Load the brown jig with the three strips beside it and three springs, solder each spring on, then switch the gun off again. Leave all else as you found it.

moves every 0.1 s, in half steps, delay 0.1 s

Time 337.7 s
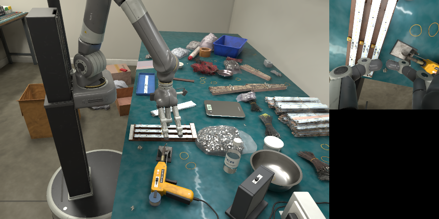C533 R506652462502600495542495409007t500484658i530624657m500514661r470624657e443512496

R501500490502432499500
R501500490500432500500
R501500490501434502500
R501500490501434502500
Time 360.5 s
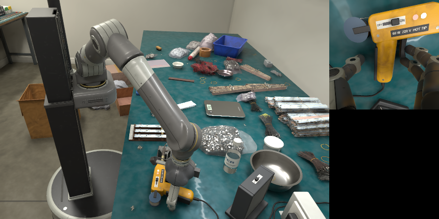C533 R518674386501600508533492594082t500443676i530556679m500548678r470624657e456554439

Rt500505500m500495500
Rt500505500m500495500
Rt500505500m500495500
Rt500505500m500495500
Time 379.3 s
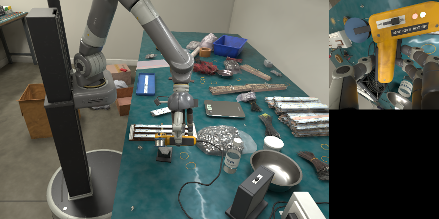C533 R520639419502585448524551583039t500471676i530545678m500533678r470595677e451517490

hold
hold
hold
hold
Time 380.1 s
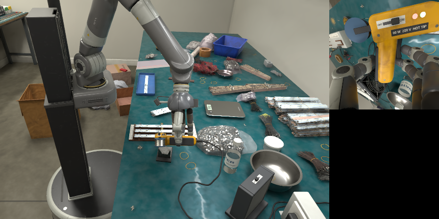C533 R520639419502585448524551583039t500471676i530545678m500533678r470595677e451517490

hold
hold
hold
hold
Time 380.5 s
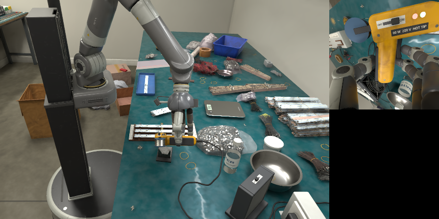C533 R520639419502585448524551583039t500471676i530545678m500533678r470595677e451517490

hold
hold
hold
hold
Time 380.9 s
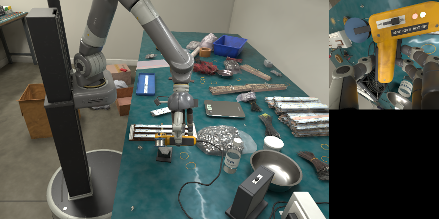C533 R520639419502585448524551583039t500471676i530545678m500533678r470595677e451517490

hold
hold
hold
hold
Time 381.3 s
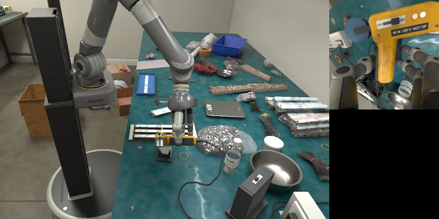C533 R520639419502585448524551583039t500471676i530545678m500533678r470595677e451517490

hold
hold
hold
hold
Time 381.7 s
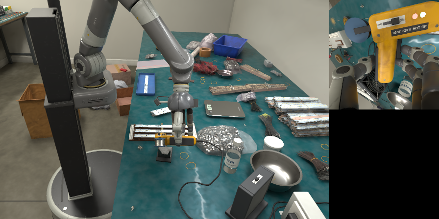C533 R520639419502585448524551583039t500471676i530545678m500533678r470595677e451517490

hold
hold
hold
hold
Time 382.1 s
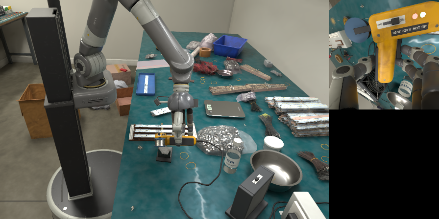C533 R520639419502585448524551583039t500471676i530545678m500533678r470595677e451517490

hold
hold
hold
hold
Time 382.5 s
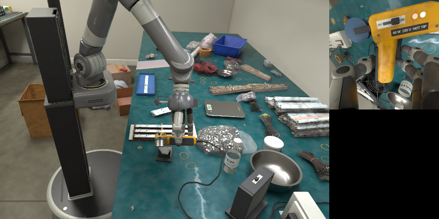C533 R520639419502585448524551583039t500471676i530545678m500533678r470595677e451517490

hold
hold
hold
hold
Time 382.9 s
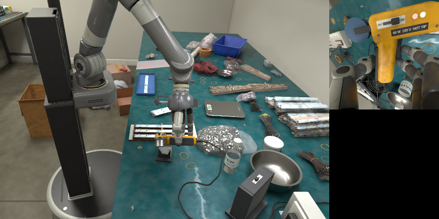C533 R520639419502585448524551583039t500471676i530545678m500533678r470595677e451517490

hold
hold
hold
hold
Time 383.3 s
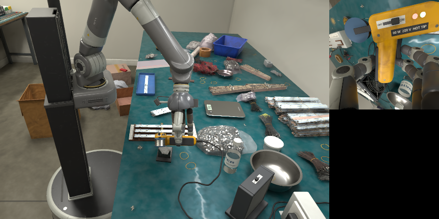C533 R520639419502585448524551583039t500471676i530545678m500533678r470595677e451517490

hold
hold
hold
hold
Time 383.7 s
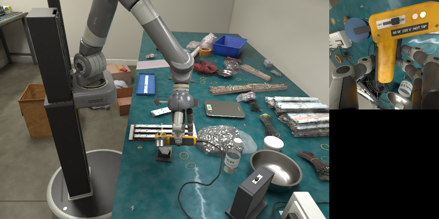C533 R520639419502585448524551583039t500471676i530545678m500533678r470595677e451517490

hold
hold
hold
hold
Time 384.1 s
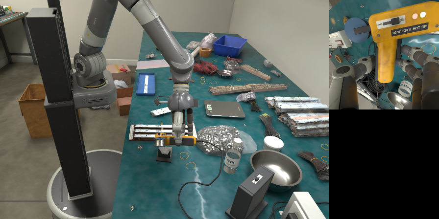C533 R520639419502585448524551583039t500471676i530545678m500533678r470595677e451517490

hold
hold
hold
hold
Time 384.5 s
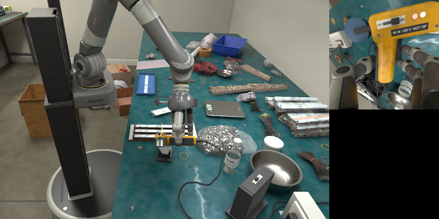C533 R520639419502585448524551583039t500471676i530545678m500533678r470595677e451517490

hold
hold
hold
R499500498
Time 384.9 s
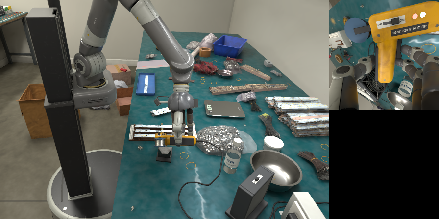C533 R520639419502585448524551583039t500471676i530545678m500533678r470595677e451517490

R501500497
R501502497
R500506500
R498506501
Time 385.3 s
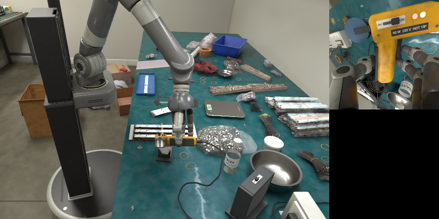C533 R520640418501585448524551583039t500471676i530545678m500533678r470595677e452517489

R499504503
R501502502
R500502500
R500502500
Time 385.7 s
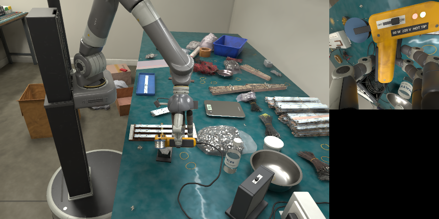C533 R520641418502585448524551583039t500471676i530545678m500533678r470595677e453517489

R498502501
hold
hold
hold
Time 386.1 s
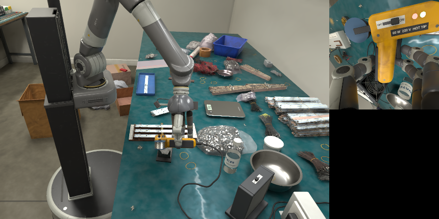C533 R520642418501585448524550583039t500470676i530545677m500533678r470595677e453518489

hold
hold
hold
hold
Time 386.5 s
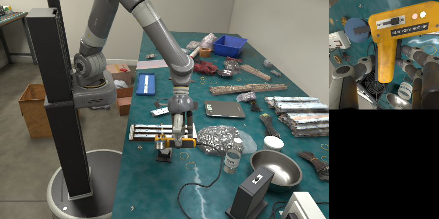C533 R520642418501585448524550583039t500470676i530545677m500533678r470595677e453518489

hold
hold
hold
hold
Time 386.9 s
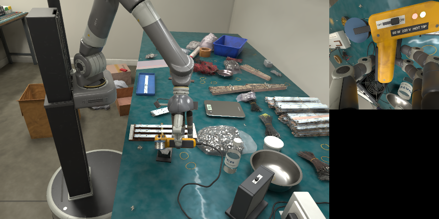C533 R520642418501585448524550583039t500470676i530545677m500533678r470595677e453518489

hold
hold
hold
hold
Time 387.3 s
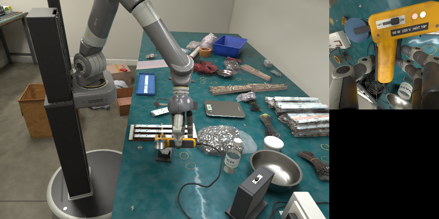C533 R520642418501585448524550583039t500470676i530545677m500533678r470595677e453518489

hold
hold
hold
hold
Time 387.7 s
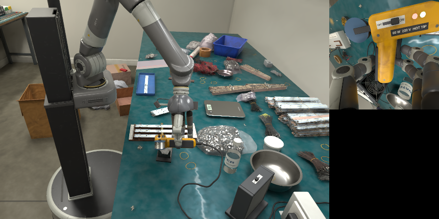C533 R520642418501585448524550583039t500470676i530545677m500533678r470595677e453518489

hold
hold
hold
hold
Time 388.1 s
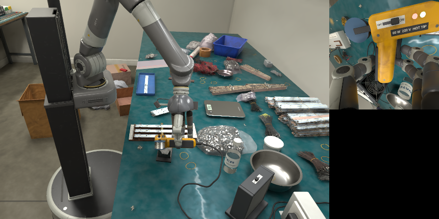C533 R520642418501585448524550583039t500470676i530545677m500533678r470595677e453518489

hold
hold
hold
hold
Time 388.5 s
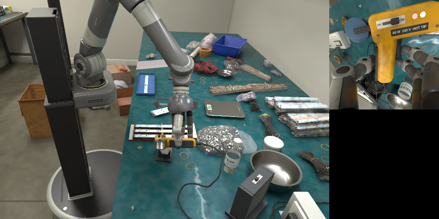C533 R520642418501585448524550583039t500470676i530545677m500533678r470595677e453518489

hold
hold
hold
hold
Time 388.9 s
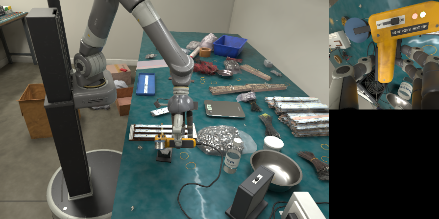C533 R520642418501585448524550583039t500470676i530545677m500533678r470595677e453518489

hold
R500494500
R500490500
R500486500
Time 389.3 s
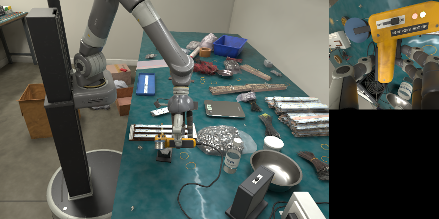C533 R520641418501585448524550583039t500470676i530545678m500533678r470595677e452517489

R498484501
R501488502
hold
R500498500
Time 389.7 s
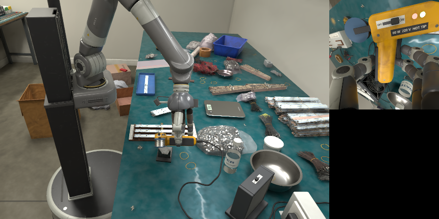C533 R520639418502585448524551583039t500470676i530545678m500533678r470595677e451517490

hold
hold
hold
hold
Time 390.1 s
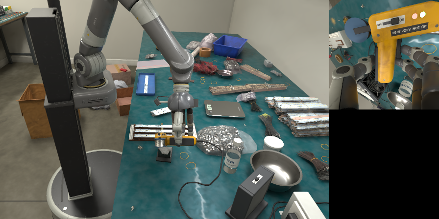C533 R520639418502585448524551583039t500470676i530545678m500533678r470595677e451517490

hold
R499488487507500501500
R499484469516502500500
R497504442527506499500
